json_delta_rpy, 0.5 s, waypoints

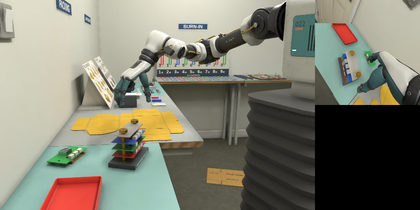R 429 -363 995, 0 1 -100, 100 10 0, 91, tips 15 -7 124, 23 97 126, 6 100 125, -10 40 66, -22 39 60. Base. Camera 757 500 1190, -42 -88 -22, -90 43 0

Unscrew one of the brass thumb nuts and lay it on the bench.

{"arm": {"position": {"x": 0.7, "y": -2.7, "z": -37.9}, "rotation": {"roll": -0.2, "pitch": 0.1, "yaw": 0.0}, "grip": 0.47, "thumb": {"thumb_x": 0.0, "thumb_y": 25.4, "thumb_z": 0.1}, "index": {"index_x": 0.8, "index_y": -22.7, "index_z": 0.1}, "middle": {"middle_x": 0.0, "middle_y": -24.0, "middle_z": 0.0}, "ring": {"ring_x": 0.0, "ring_y": 0.2, "ring_z": 0.2}, "little": {"little_x": 0.4, "little_y": 0.7, "little_z": 0.7}}, "base": {"forward": 0.0, "left": -0.2, "turn_left": 0.0}}
